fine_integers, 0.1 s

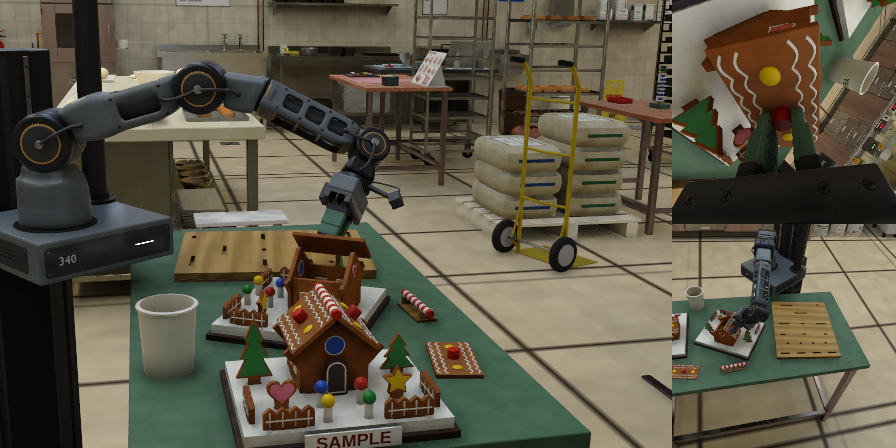R 534 287 153, 9 -66 -75, 33 -69 65, 18. Base. Camera 1566 -844 559, -65 72 -25, 74 67 1
53355,28657,15276,23751,4394,-488,1767,0,0,0

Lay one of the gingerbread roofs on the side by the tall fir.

53593,28052,14556,23697,4377,-476,1314,2,0,0
